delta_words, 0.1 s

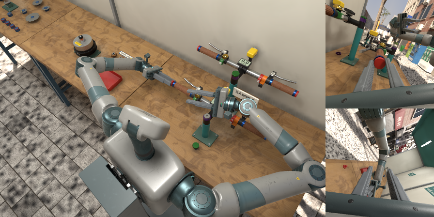R 38 933 711, -92 9 38, 11 -87 49, 40. L -53 1109 950, 77 0 -63, -55 -50 -67, 31. Base. Camera 1279, -8 82 57, 100 9 0

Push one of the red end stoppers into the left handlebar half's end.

R right 0 tipaway 0 L right 4 near 3 tipaway 0 close 10 B500500500
